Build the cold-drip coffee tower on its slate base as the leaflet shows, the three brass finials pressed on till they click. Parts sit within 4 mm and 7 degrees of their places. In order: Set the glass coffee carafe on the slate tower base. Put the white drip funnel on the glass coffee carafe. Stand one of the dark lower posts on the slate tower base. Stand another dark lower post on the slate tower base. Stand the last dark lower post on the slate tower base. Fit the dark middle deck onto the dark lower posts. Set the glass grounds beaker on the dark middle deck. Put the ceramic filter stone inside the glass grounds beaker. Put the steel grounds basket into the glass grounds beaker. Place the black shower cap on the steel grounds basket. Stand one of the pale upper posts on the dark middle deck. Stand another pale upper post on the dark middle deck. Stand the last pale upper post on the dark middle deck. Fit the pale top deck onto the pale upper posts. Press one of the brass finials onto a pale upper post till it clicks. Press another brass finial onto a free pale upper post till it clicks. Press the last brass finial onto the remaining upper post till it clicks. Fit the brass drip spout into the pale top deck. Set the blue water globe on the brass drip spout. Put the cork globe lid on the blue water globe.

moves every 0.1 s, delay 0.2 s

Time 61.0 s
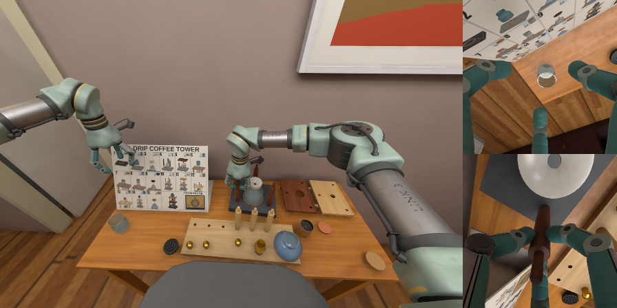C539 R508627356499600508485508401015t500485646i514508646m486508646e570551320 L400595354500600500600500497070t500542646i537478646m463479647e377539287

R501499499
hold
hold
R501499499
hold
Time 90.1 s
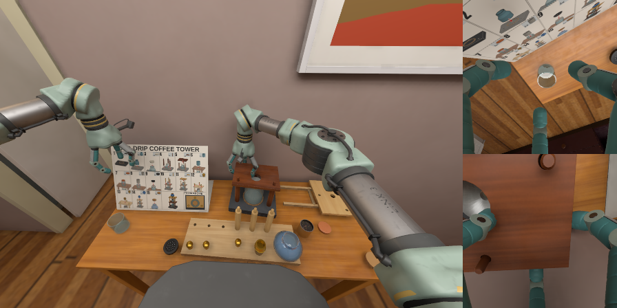C539 R513621374499600496426502567078t500445646i539518646m462517646e558556321 L400595354500600500600500497070t500543646i537478646m463479647e377539287

Rt500498500i502500500m499501500 L493524480
Rt500497500i503501500m498501500 L490534472
R501491498t500497500i503501500m497502500 L488543465
R503483497t500491500i513509500m487510500 L486548462
R511472493501499500500t500493500i511509500m488511501 L486550461
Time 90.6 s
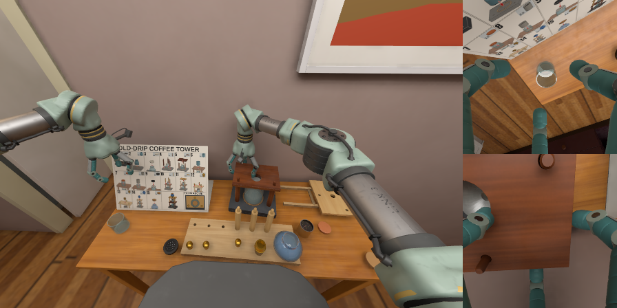C539 R514621374499600495426502567084t500441646i542520646m459518646e558556321 L397603348500600500600500497072t500544647i538478646m462478647e373543282

R523466487501497501500t500498500 L486551461
R539466482501494501500t500504500i502503500 L488550463
R553470479500491501500t500505500m499502500 L489548466
R562476478500488500500i500501500 L491542473
R566482479500486500500 L493536479
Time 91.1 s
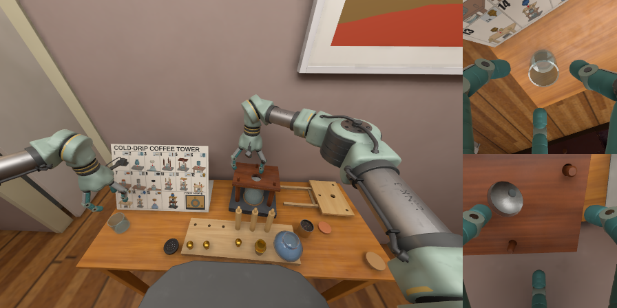C539 R521610371498600497423501564106t500437646i553529647m447529647e568549320 L392624333500600500600500497072t500544647i538478646m462478647e365553269

R567486481501484500500 L496527486
R567489482501484500500 L497518491
R568490483501484500500 L499510495
R568490482501484500500
R569490483501484500500 L501500498
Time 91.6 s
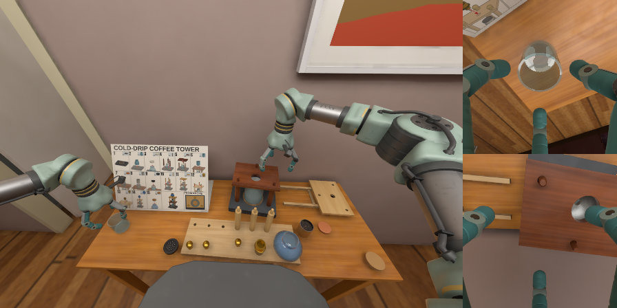C539 R547603364499600498412500547105t500439646i553530647m447530647e593543313 L389637326500600500600500497072t500544647i538478646m462478647e362558263

R569490483501483500500
R569491483501484499500
R568491483501484499500
R568491483500484499500
R568491484500484500500
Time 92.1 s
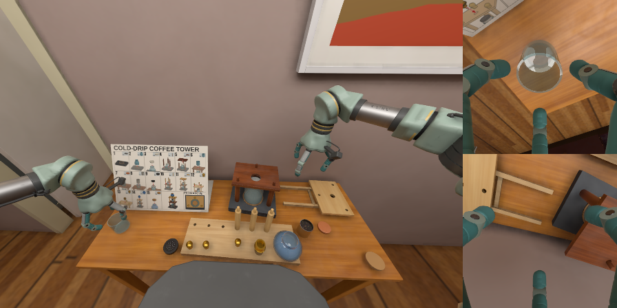C539 R575600357499600499403499526105t500439646i553530647m447530647e613540300 L388638326500600500600500497072t500544647i538478646m462478647e362558263

R566491484500486500500
R563491485501488500500
R556492486501492499500
R547493488501495499500
R534495491
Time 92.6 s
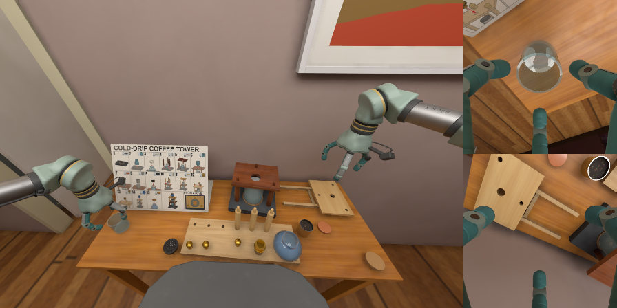C539 R601597352499600500400499506105t500439646i553530647m447530647e626538287 L388638326500600500600500497072t500544647i538478646m462478647e362558263

R523496494500499500500
R513497497
hold
hold
hold
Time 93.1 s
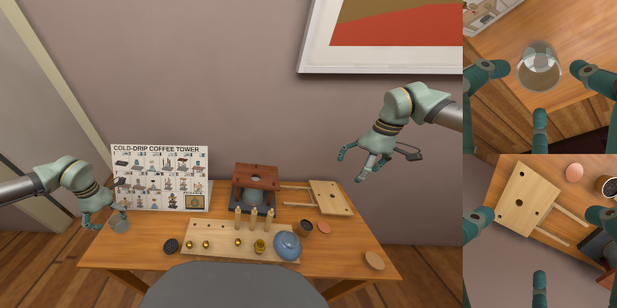C539 R614595349499600500400499502105t500439646i553530647m447530647e631538280 L388638326500600500600500497072t500544647i538478646m462478647e362558264

L500505499
L500513500
L500520500
L500522500
L500519499
L501513499t500496500i496502500m504502500
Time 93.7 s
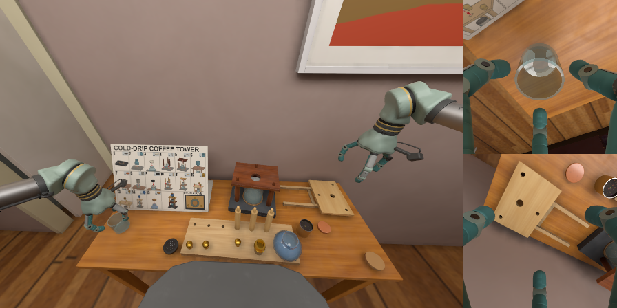C539 R614595349500600500400500503105t500439646i553530647m447530647e631538280 L388643327500600500600500498072t500544647i538478646m462478647e362560265

L501507499t500488500i490506500m511506500
L501503499t500491500i493504500m507504500
L500501499t500495499i493503499m507504498
Lt500490497i487508496m513508495
Lt500484495i479512492m520512492
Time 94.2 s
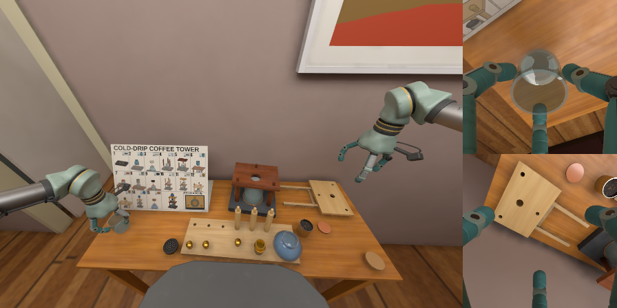C539 R614595349500600500400500502105t500439646i553530647m447530647e631538280 L388647327500600500600500497055t500535646i531482646m470482647e363561266

Lt500484495i480512492
Li480512492
Lm518510493
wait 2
L502494499
L506485500
L517474503
L532465507
L548461511
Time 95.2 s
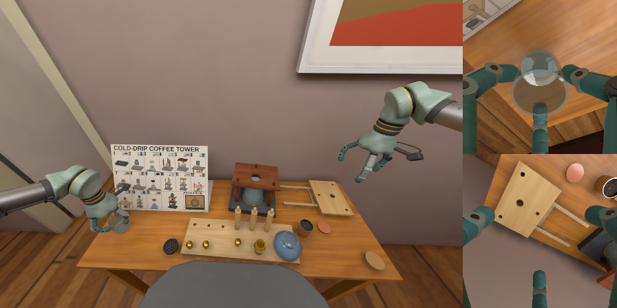C539 R614595349500600500400500503105t500439646i553530647m447530647e631538280 L389646327500600500600500497051t500534646i530483646m471484646e363561266

L559462513
L564464515
L566467515
L567469515
L568470515
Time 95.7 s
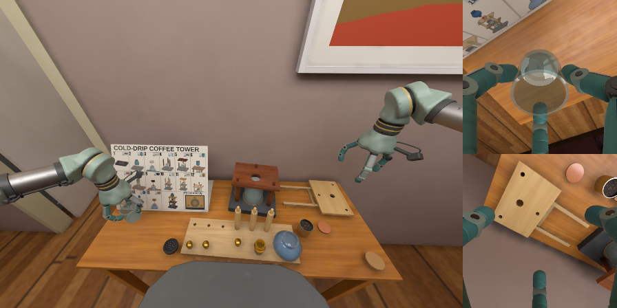C539 R614595349500600500400500503105t500439646i553530647m447530647e631538280 L409631332500600500600500497051t500534646i530483646m471484646e368557278

L568470514
L568470515
L567470515
L567471515
L567470515500499500500
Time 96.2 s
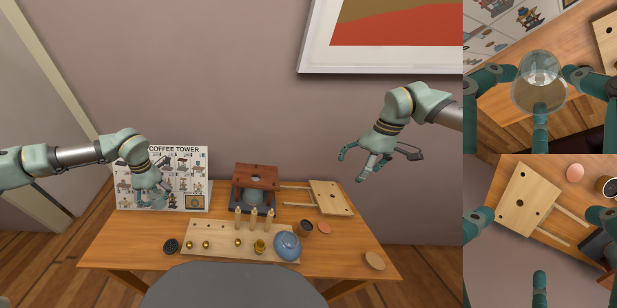C539 R614595349500600500400500503105t500439646i553530647m447530647e631538280 L437619338500600500600500497051t500534646i530483646m472484646e383552297

L567471514
L567470515
L567471515
L567471515
L567471515
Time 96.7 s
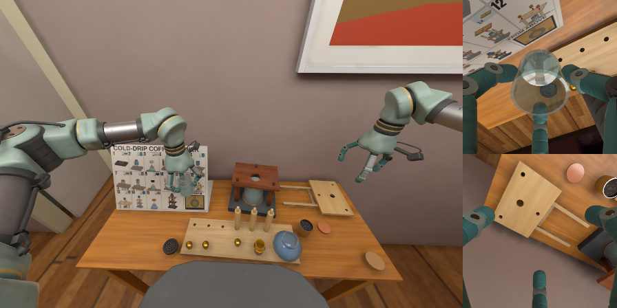C539 R613595349500600500400500503105t500439646i553530647m447530647e630538280 L464608345499600500600501498051t500534646i530483646m472484646e404545313

L567472515
L567473515
L568476515
L569482515
L568491515
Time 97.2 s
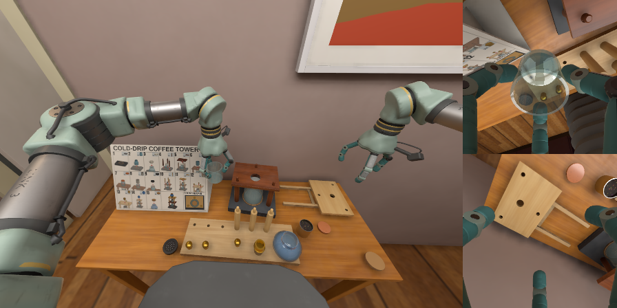C539 R613595349499600500400499503105t500439646i553530647m447530647e630538280 L489598351499600500600501498051t500534646i530483646m472484646e425539320

L566504515
L558514512
L547521510
L533521507
L521517504
